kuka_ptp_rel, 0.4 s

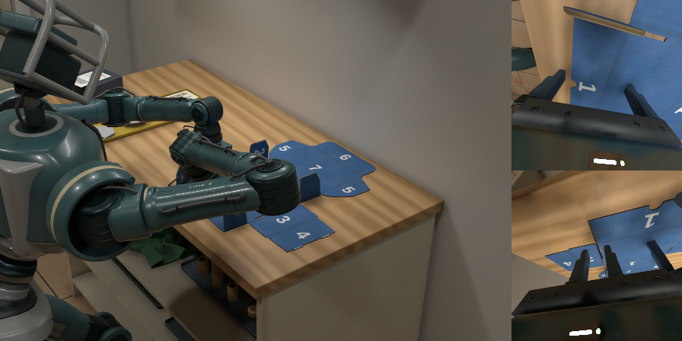R joints 104 37 -102 133 65 -84 100, 403 -109 59, 50 -2 -87, 3 100 0, 28. L joints 74 21 -72 97 83 -98 -18, 429 25 20, -7 -12 -99, 100 -2 -7, 108. Torso joints 258. Base. Camera -378 -1295 964, 51 71 -50, 81 -58 0

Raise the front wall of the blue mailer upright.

R: PTP_REL {A1 0.03, A2 0.87, A3 -0.07, A4 0.02, A5 -0.13, A6 0.39, A7 -1.00}
L: GRIP(109.5)
